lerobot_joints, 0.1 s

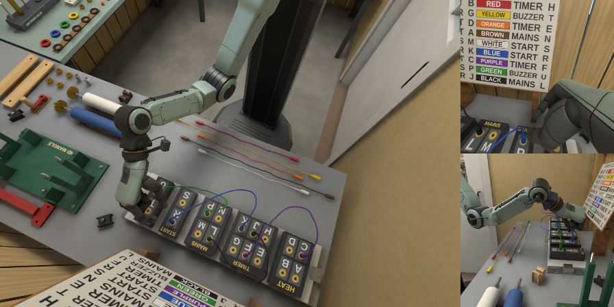R joints 11 32 88 32 -79 6, 776 20 161, 10 52 -85, 99 -4 9, 11, tips 19 34 149, 21 79 150, 8 51 84, -14 48 76. Torso joints 606. Base. Camera 789 249 852, -36 -19 -91, -50 86 2
{"j1.pos": 11.3, "j2.pos": 32.0, "j3.pos": 88.2, "j4.pos": 31.7, "j5.pos": -78.7, "j6.pos": 6.2, "grip.pos": 10, "thumb_x.pos": 19.2, "thumb_y.pos": 34.4, "thumb_z.pos": 148.7, "index_x.pos": 20.6, "index_y.pos": 78.6, "index_z.pos": 150.0, "middle_x.pos": 8.2, "middle_y.pos": 51.2, "middle_z.pos": 83.9, "ring_x.pos": -13.6, "ring_y.pos": 48.1, "ring_z.pos": 76.4, "t1.pos": 605.6, "forward.pos": 0.0, "left.pos": 0.0, "turn_left.pos": 0.0}

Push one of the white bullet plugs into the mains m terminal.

{"j1.pos": 12.9, "j2.pos": 32.6, "j3.pos": 88.9, "j4.pos": 38.0, "j5.pos": -78.5, "j6.pos": -2.2, "grip.pos": 10, "thumb_x.pos": 19.4, "thumb_y.pos": 34.3, "thumb_z.pos": 148.6, "index_x.pos": 20.5, "index_y.pos": 77.3, "index_z.pos": 150.0, "middle_x.pos": 8.2, "middle_y.pos": 53.2, "middle_z.pos": 87.8, "ring_x.pos": -13.6, "ring_y.pos": 48.1, "ring_z.pos": 79.4, "t1.pos": 605.6, "forward.pos": 0.0, "left.pos": 0.0, "turn_left.pos": 0.0}
